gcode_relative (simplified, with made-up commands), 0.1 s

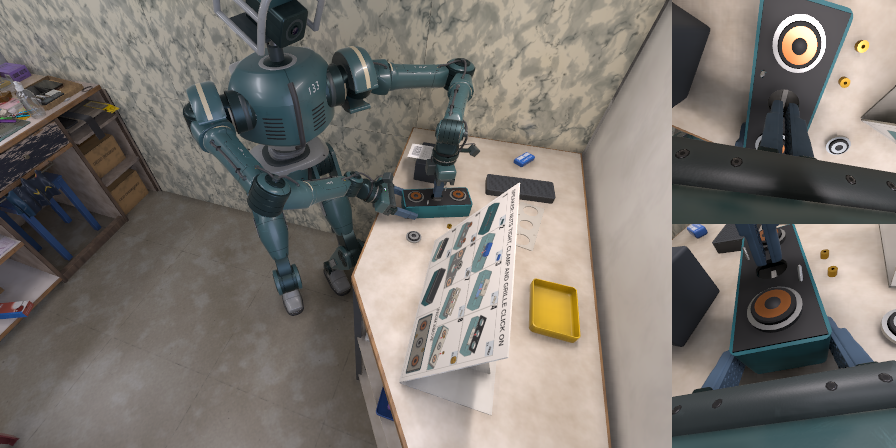R 328 268 17, 36 81 -46, 91 -41 0, 80. L 359 335 72, 0 0 -100, 91 -41 0, 5. Base. Camera 987 -227 830, -63 23 -74, 40 91 -6

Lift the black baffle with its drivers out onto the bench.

T1 G91 G1 X0.0 Y0.0 Z0.0 A0.0 B0.0 C0.0 S69.9
T2 G91 G1 X0.0 Y0.0 Z-3.9 A0.0 B0.0 C0.0 S10.9
